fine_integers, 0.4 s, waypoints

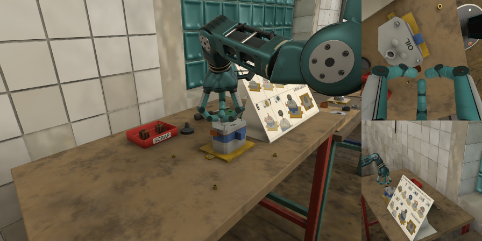R 534 -66 121, -1 0 -100, -66 75 1, 17, tips 0 -19 135, 14 8 134, -14 8 134. Base. Camera 100 351 346, 79 -51 -34, -56 -82 -8
53394,-6596,12119,11075,-29364,-88,1709,0,-1864,13478,1381,798,13442,-1380,797,13430,0,0,0

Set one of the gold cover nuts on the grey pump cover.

44094,4401,4102,13964,-28126,40,2177,0,-1965,13678,1632,969,13633,-1631,969,13622,13,0,1
